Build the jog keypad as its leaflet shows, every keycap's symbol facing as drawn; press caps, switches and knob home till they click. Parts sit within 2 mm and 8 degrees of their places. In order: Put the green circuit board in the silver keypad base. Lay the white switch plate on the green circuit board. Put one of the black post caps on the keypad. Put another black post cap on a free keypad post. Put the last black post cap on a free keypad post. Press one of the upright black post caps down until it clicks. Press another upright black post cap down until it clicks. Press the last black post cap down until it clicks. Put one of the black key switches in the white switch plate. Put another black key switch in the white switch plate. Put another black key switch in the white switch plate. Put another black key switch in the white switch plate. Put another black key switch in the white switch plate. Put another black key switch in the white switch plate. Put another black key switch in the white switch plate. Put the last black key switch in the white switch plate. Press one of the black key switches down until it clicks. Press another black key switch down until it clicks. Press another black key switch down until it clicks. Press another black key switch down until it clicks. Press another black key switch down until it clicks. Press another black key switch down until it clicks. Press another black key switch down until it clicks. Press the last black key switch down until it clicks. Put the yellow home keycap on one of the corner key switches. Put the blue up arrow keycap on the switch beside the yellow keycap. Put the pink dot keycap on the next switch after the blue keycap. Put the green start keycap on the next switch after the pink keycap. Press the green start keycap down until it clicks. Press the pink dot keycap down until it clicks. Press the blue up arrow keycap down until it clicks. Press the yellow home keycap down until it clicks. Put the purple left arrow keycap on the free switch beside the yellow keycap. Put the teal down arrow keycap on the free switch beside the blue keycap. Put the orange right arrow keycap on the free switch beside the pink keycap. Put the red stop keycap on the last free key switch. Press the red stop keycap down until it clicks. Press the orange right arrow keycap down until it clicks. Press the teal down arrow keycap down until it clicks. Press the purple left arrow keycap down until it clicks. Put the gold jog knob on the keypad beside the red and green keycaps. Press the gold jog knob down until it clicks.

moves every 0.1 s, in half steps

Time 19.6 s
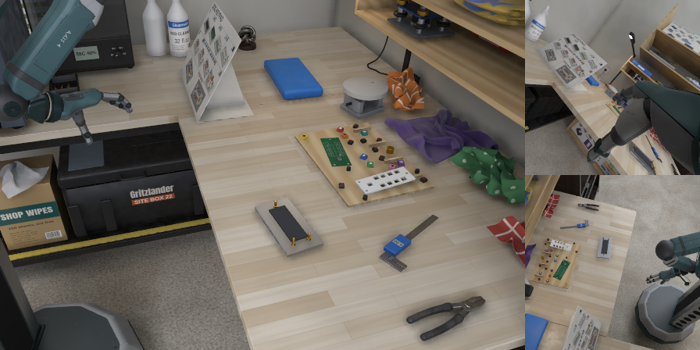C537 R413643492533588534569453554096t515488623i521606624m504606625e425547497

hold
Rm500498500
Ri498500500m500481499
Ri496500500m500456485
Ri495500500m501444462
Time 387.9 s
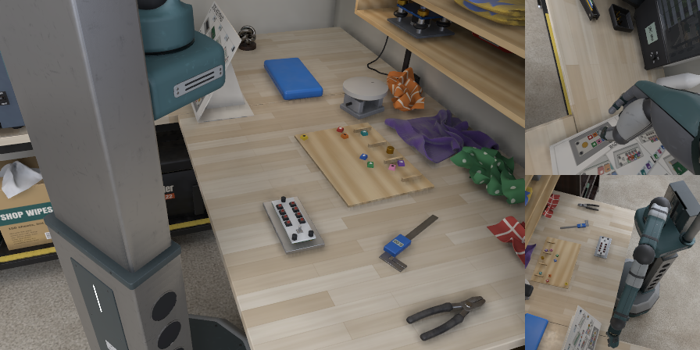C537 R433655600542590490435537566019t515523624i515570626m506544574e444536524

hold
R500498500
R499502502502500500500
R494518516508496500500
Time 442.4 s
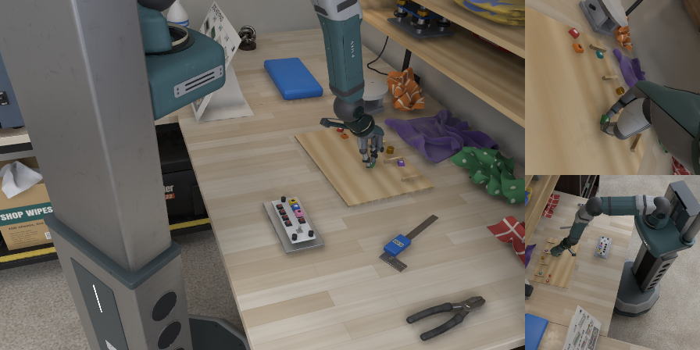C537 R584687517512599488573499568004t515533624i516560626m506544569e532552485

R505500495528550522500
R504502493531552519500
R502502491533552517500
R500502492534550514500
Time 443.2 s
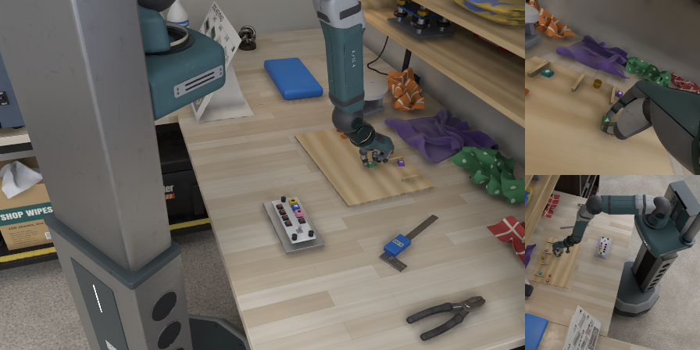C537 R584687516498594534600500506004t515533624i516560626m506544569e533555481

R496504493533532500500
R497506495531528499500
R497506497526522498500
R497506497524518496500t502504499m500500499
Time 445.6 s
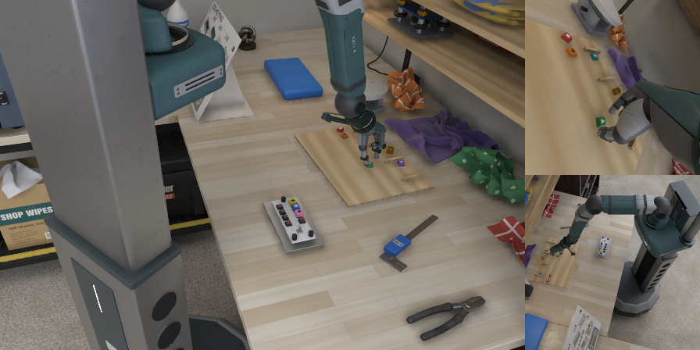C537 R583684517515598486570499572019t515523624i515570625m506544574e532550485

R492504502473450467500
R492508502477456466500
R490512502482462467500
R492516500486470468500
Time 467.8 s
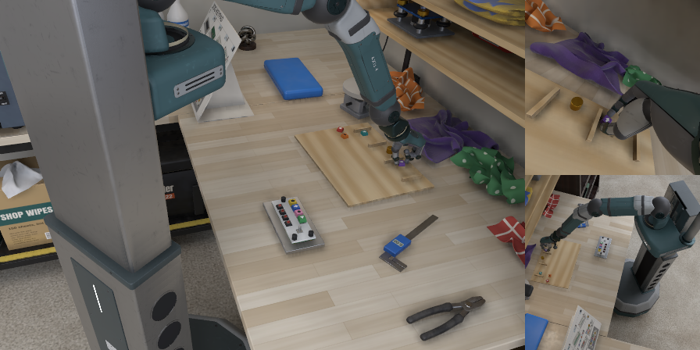C537 R606687518497598520598500517005t515532625i516562625m506543574e534565477

Rt500505500i500495500
Rt500503499i500497499m500500499
Rt500504498i500497498m500500497
R501502498i501497498
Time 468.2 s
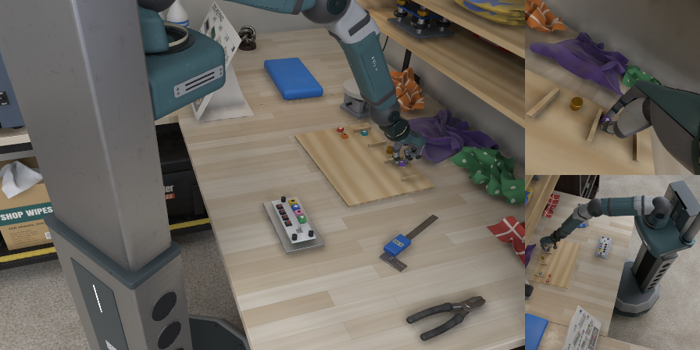C537 R606687518497598520598500517004t515533625i515560625m506544573e534565477

R503502495500502500500t500506499i501495499m500500497
R506500490m500500497
R507500488500502500500
R510500483500504500500
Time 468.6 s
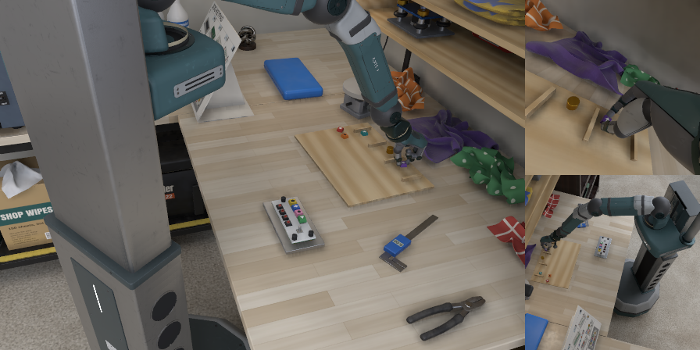C537 R607687517497598520599500517003t515534625i516560626m507544570e534565476

R510500483
R507500488
hold
hold
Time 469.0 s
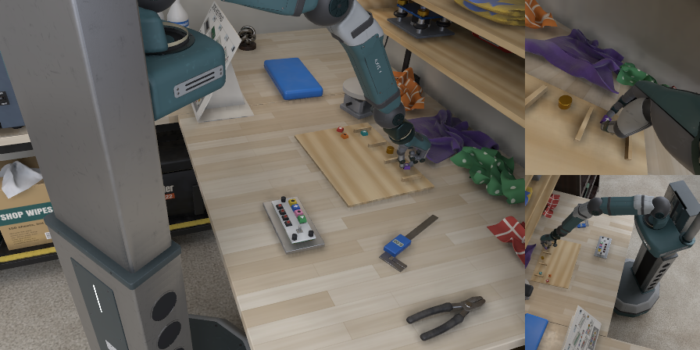C537 R609687514497598520599500515003t515534625i516560626m507544569e535565475

hold
R500500502491488498500
R499500504483476496500
R499500506476466494500
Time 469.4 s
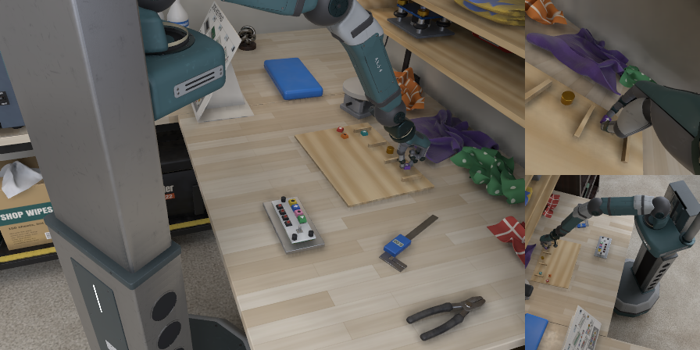C537 R608687514497599512597500525003t515534625i516560626m507544569e535565475

R499500506473462492500
R499500506472458488500
R498502507472456486500
R495502505471454484500
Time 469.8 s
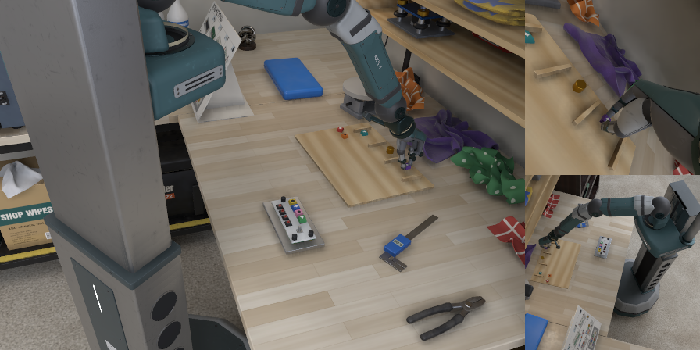C537 R609687515505600493585500553003t515534625i516560626m507544569e534565477

R493502506473454482500
R493502506474456478500t502505499m500500499
R493502506475458475500
R493504504477462475500
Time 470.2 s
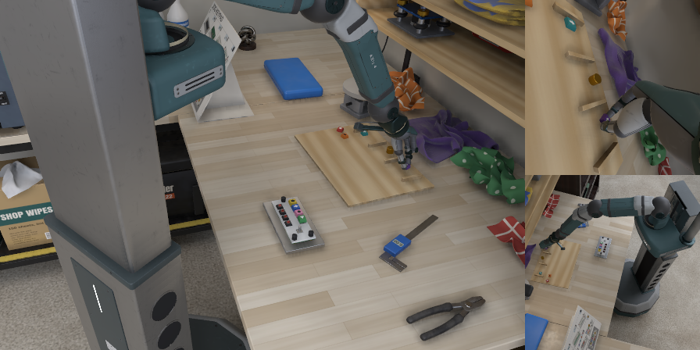C537 R608687515525595479564500577003t516534625i516560626m507544569e533565478

R494504501479466474500
R494504501484470475500
R494504499486474477500
R494504499488478476500
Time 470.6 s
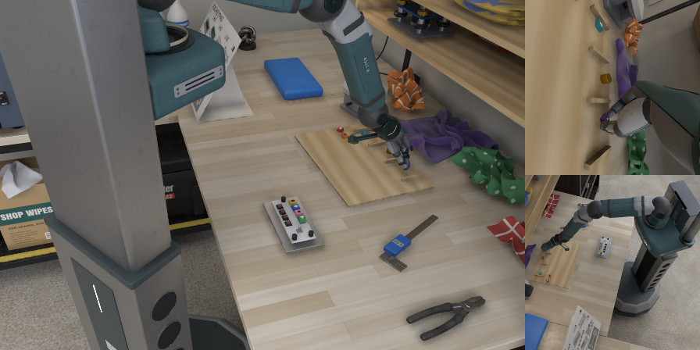C537 R608687515546586476547500588003t516534625i516560626m507544569e532565480

R494504499489482480500
R496504501493488487500
hold
hold
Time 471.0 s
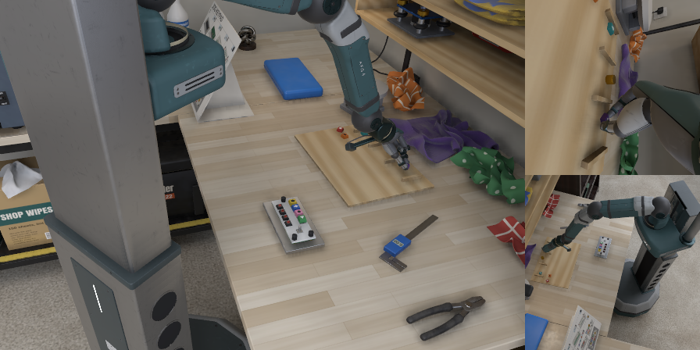C537 R607687515554581476540500591003t516534625i516560626m507544569e532566480

R500500500t500504499i500496499
R500498500t500501500i500499500
Rt500499500i500501500
R502498500502502501500t500497500i500503500
R504492499507510511500t500495500i500505500
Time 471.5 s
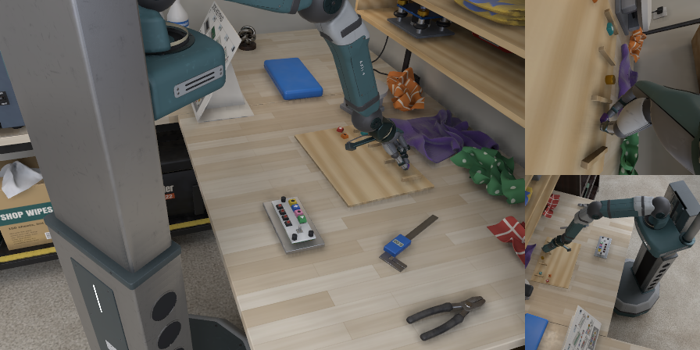C537 R607687515554581476541500591005t516532625i516562626m507544569e532565480

R506486499511520520500t500489499i500511499m500500502
R508484500515528527500t500491499i500508499m500499503
R508486500518534531500m500499504
R508490498522540532500t499498500m500500504
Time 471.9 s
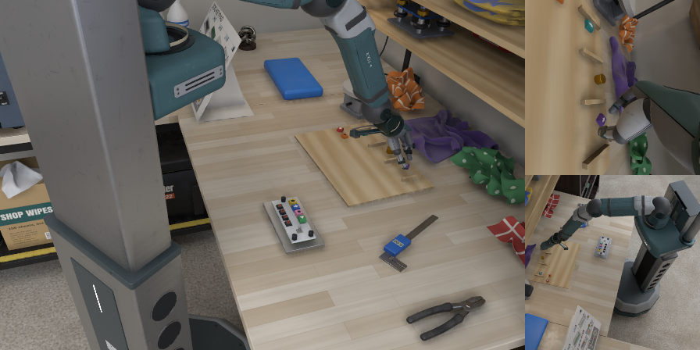C537 R608685515534591477556499583019t516523624i516571625m507543571e533562479

R507494496527546533500
R507498494530552530500
R507498494534558529500t500501500
R506500492537562526500
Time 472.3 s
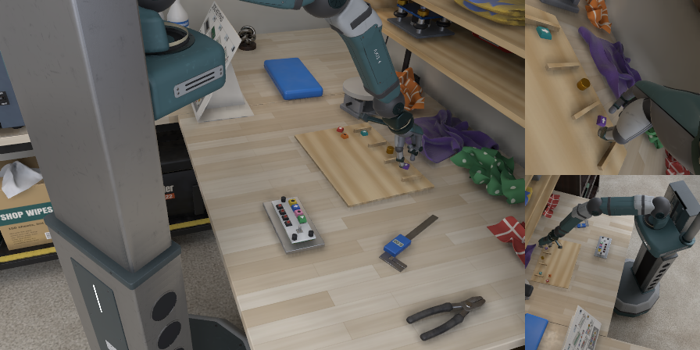C537 R608684515507599490582500557020t515523624i516571625m507543574e534562477

R504500493540564521500
R501500489543562514500
R500500490544560510500
R500502490543556506500
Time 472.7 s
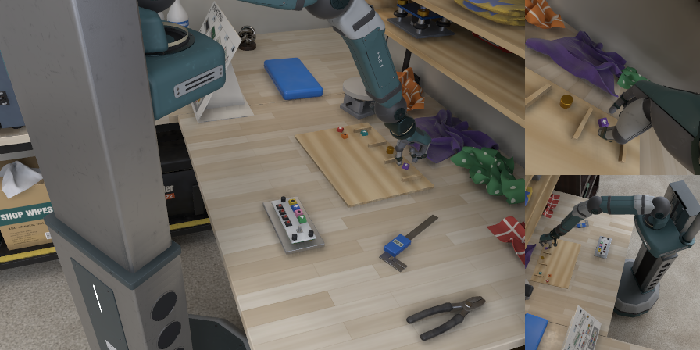C537 R608684514497598519599499516019t515523624i516571625m507543574e535562475

R498506492542550504500
R496510493541542498500
R496514493538536495500
R496516493533530494500
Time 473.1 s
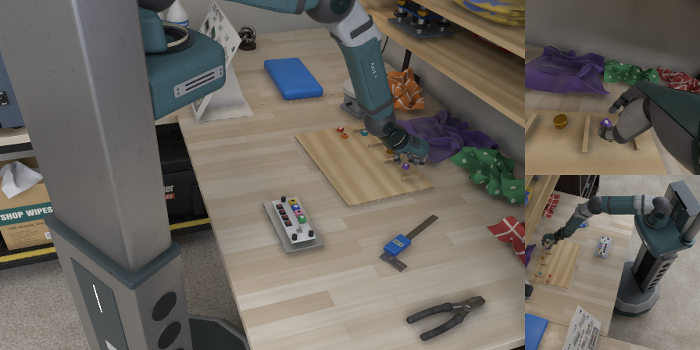C537 R608685514506590544599500488019t515523624i516571625m507543574e535564474

R494518493528524495500
R497512497517514496500
hold
hold
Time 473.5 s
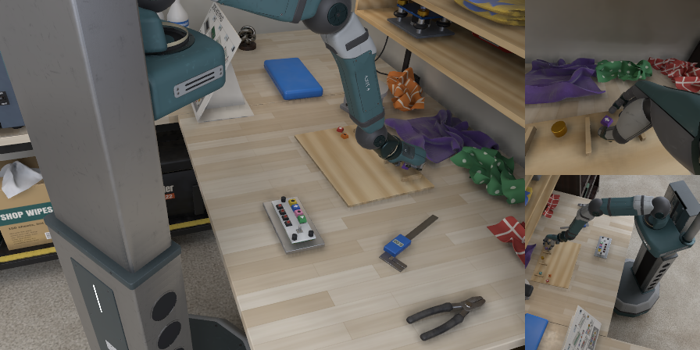C537 R608688514515581557597500474019t515523624i516571625m507543574e535568473

R500500500500500500500
Rt500505500i500497501
hold
R502500501i500496500
Rt500504500i500494500
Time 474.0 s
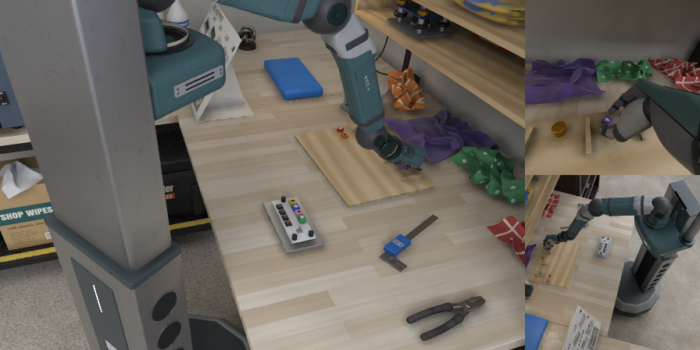C537 R608688514515581557597500474014t516527624i516569626m507543574e535569473

Rt500504500i500494500
hold
Rt499504500i500494500
Rt499504500i500494500
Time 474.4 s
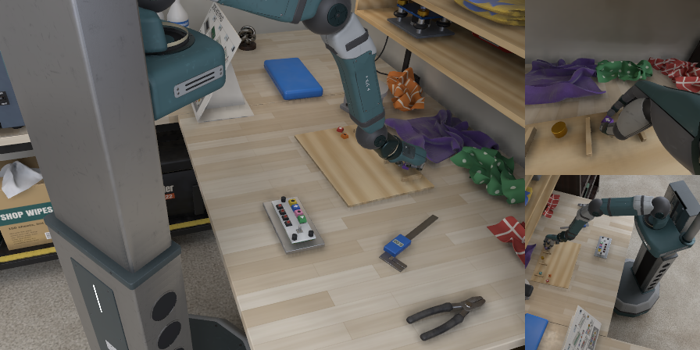C537 R608688514515581557597500474007t516531624i516563626m507543574e534569473

R502500500498498500500t499504500i500494500
R502500501490494502500t500502499i501496499
R502500501481486505500t500504498i501495498m500500498
R503498503474478504500i501496498m500500497
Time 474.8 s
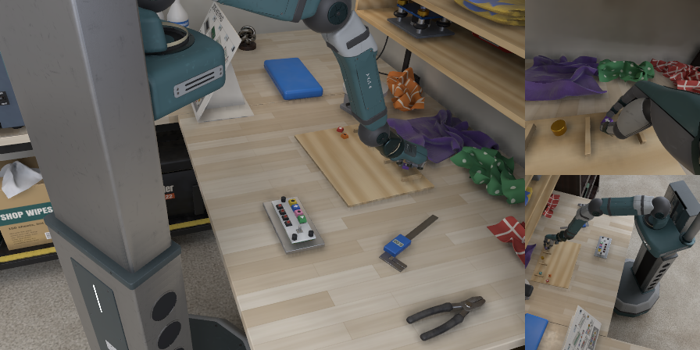C537 R608687514513583554597500477005t516532625i516560626m507543574e535568473

R503498505470474505500
R504496507466468504500i500497499m500500497
R504496507466464502500
R502498508465460498500
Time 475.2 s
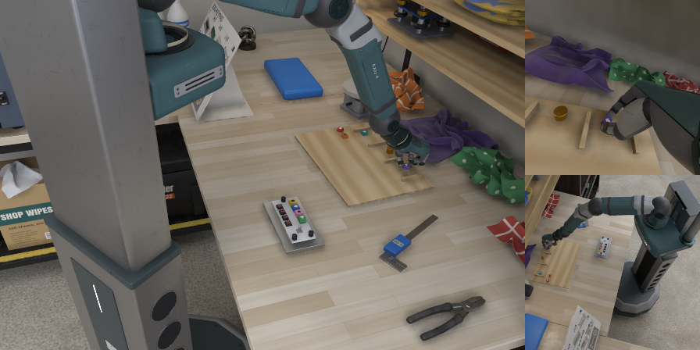C537 R609687514500595533600500500004t515532624i516559626m507544570e535566474

R502498508466458496500
R502498508466456494500m500500498
R499498506468456494500
R498500507473460492500
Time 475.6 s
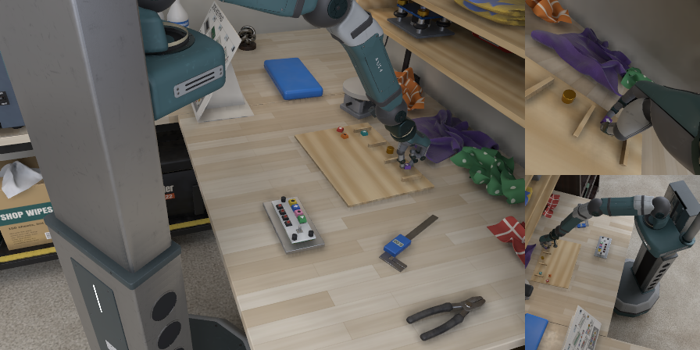C537 R609687515497600508595500530004t515532624i516560626m507544568e534566476

R498500507477466491500
R499500502486478493500
hold
hold
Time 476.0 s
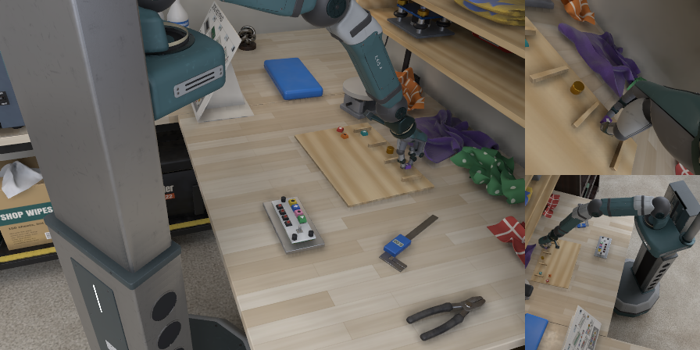C537 R609687515502600497589500546004t515532624i516560626m507544568e534566476

hold
R500498500t500502500i500498500
Rt500499500i500499500
R500498500t500498500i500502500
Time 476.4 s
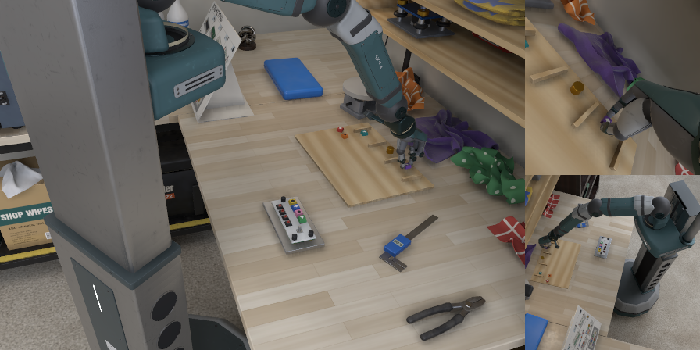C537 R609687515501600497589500546005t515532624i515560626m507544568e534566476

R500498500502502501500t500496500i500504500
R502500500507512504500t500491500i499512499m500500502
R501502498514520507500t500493500i499510499m500499503
R501502498511516503500i500507500m499500505
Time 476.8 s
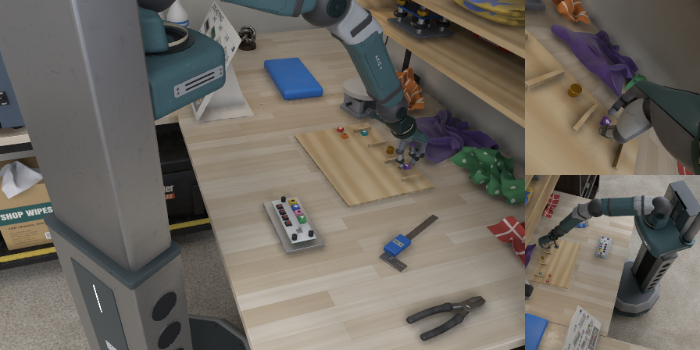C537 R609687515499600502592500539016t515525624i515569625m507543569e534566476

R500500498504508501500i500502500m499499503
Rm500500502
R500500500500500500500i500499500m500500502
Rt500505500i500495500m500501502
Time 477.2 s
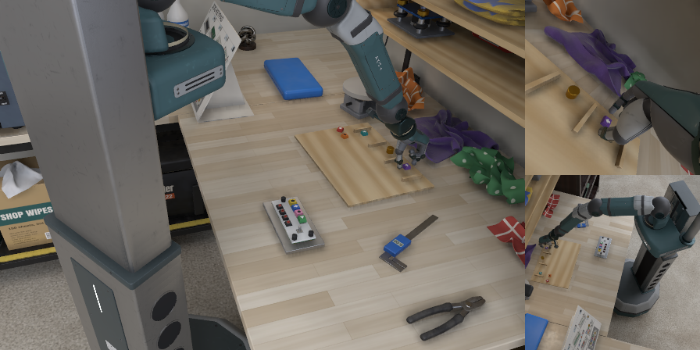C537 R609687515498600504593500536019t515523624i515571625m506543573e534566476

R500502500t500504500
R500504500t500504500i500495500
R500504500t500503500i500495500
Rt500503500i500495500
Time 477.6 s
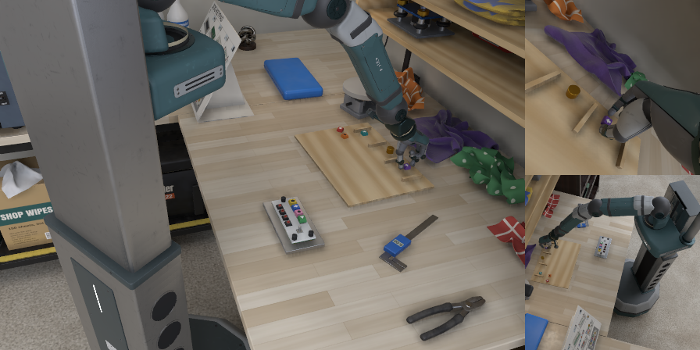C537 R609688515499600504593500536011t515528624i515565626m506544574e534566476

Rt500503500i500495500
Rt500503500i500495500
Rt500503500i501494500
Rt500503500i501494500
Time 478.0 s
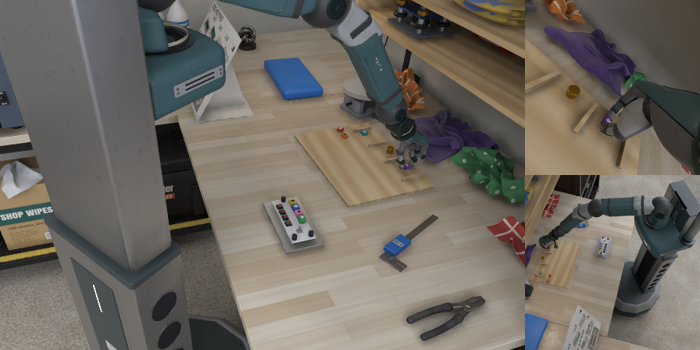C537 R609687515499600504593500536006t515531624i516560626m506544574e534566476

Rt500504500
Rt500503499i500496498m500500499
R500496500t500507498i501492497m500500497
R498486499t501510497i502489496
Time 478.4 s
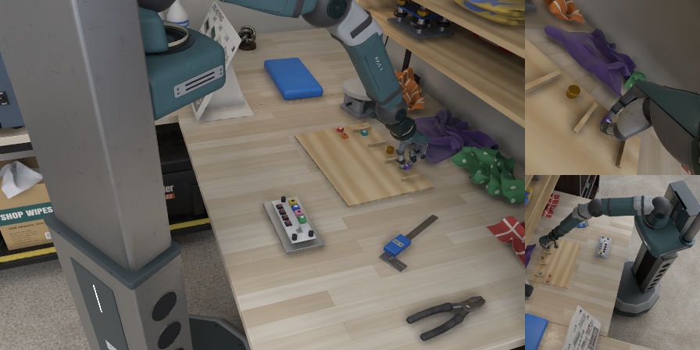C537 R609687515498600504593500536004t515531624i516558625m506544573e534566476

R495468497i502490497m500500497
R485454491t501511497m500500497
R455454476m500500497
R422460459i501490497m500500497
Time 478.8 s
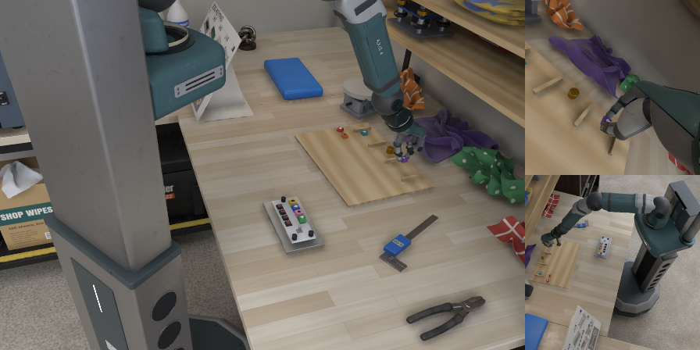C537 R603679511499600504593499536004t515532624i516558626m506544569e536554476

R401474448500502502500
R395488443m500500497
R393498442
R391500442499502502500
